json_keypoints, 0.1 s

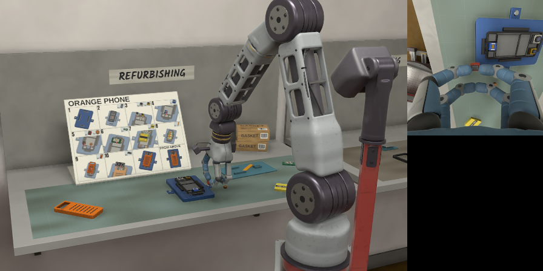R 609 -309 59, 11 -13 -99, 51 -84 17, 10, tips 18 -12 131, 18 14 131, -18 6 131, -18 -6 131. Base. Camera 436 1169 661, 14 -95 -29, -99 -14 1
{"arm": {"points": [595.0, -294.2, 177.2, 601.1, -296.8, 56.5, 616.5, -322.1, 61.5], "thumb": [18.4, -12.3, 131.0], "index": [18.4, 13.7, 130.7], "middle": [-18.4, 5.7, 130.7], "ring": [-18.4, -5.6, 130.8]}, "base": [0.0, 0.0, 0.000]}

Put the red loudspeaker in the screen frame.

{"arm": {"points": [642.3, -309.4, 169.3, 646.9, -311.1, 49.0, 657.0, -328.2, 51.3], "thumb": [18.4, -6.9, 128.0], "index": [18.4, 4.8, 125.8], "middle": [-18.4, -3.2, 125.6], "ring": [-18.4, 3.3, 125.7]}, "base": [-0.1, 0.0, 0.000]}
